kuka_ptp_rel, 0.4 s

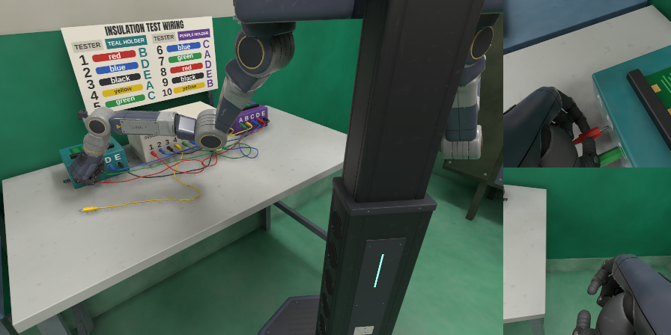R joints 67 29 -32 99 55 -97 -12, 443 -338 155, -4 40 -91, 100 9 0, 12, tips 17 28 106, 17 66 108, 6 43 74, -10 40 66, -21 39 59. L joints 52 42 43 62 -24 -66 46, 256 751 34, 48 0 -88, 54 -79 29, 1, tips 18 -35 106, 19 -56 109, 6 -45 62, -10 -44 55, -22 -42 51. Torso joints 662. Base. Camera -599 273 532, 87 -3 -50, -6 -100 -3

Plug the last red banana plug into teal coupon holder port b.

R: PTP_REL {A1 -0.10, A2 0.05, A3 -0.05, A4 -0.07, A5 -0.06, A6 0.08, A7 0.07}
R: GRIP(12.1)
L: PTP_REL {A1 0.46, A2 1.33, A3 -0.42, A4 -2.01, A5 -0.89, A6 0.56, A7 0.76}
L: GRIP(0.0)
L: SET_thumb({thumb_x 1.0, thumb_y -2.4, thumb_z -1.6})
L: SET_index({index_x 0.4, index_y 1.4, index_z -2.1})
L: SET_little({little_x -0.5, little_y 1.0, little_z -0.3})
